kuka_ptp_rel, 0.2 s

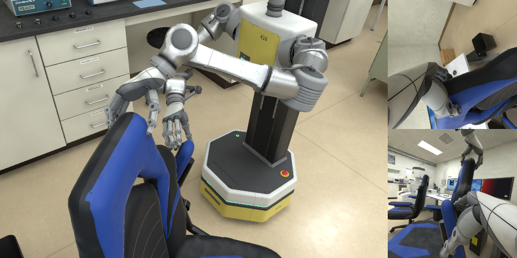R joints 52 19 -40 93 -134 38 -141, 619 196 846, 8 71 -70, 78 39 49, 104, tips 9 -10 133, 22 115 134, 7 113 135, -11 113 131. L joints 90 55 -64 82 58 -71 -19, 846 302 1075, 47 62 -63, -67 71 19, 58, tips 13 -16 134, 25 -91 135, 7 -90 135, -11 -89 131. Torso joints 534. Camera 1084 824 1552, -48 -60 -64, -80 59 4

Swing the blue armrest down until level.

R: PTP_REL {A1 0.73, A2 -2.63, A3 -2.86, A4 0.26, A5 -0.70, A6 -0.98, A7 -3.85}
R: SET_index({index_x 1.7, index_y -1.6, index_z 0.7})
L: PTP_REL {A1 -0.06, A2 -0.01, A3 -0.01, A4 0.02, A5 -0.05, A6 0.04, A7 0.04}
L: GRIP(43.3)
